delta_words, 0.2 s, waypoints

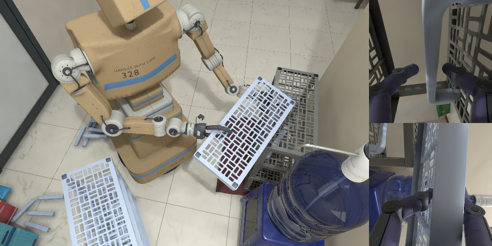R 174 926 559, 99 -1 -16, -1 -100 0, 0, tips 0 4 139, 0 17 150. L 544 1091 855, 96 11 -26, -10 99 3, 32, tips 0 25 146, 0 -24 147. Camera 1588, -1 83 55, 100 1 0

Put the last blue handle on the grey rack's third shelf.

R right 0 tipaway 0 open 1t500512494i500447454 L up 1 away 1 open 1t500500500i500500500
